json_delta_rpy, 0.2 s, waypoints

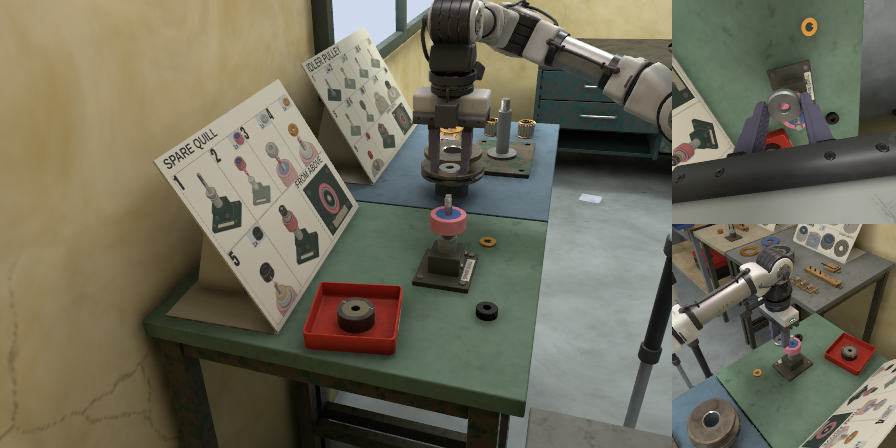R 675 99 172, 0 0 -100, -94 35 0, 37. Camera 820 976 545, 4 -88 -47, -100 -2 -6

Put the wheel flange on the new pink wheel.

{"arm": {"position": {"x": 6.2, "y": 39.3, "z": 3.8}, "rotation": {"roll": 0.1, "pitch": -0.2, "yaw": 0.0}, "grip": 0.24}}
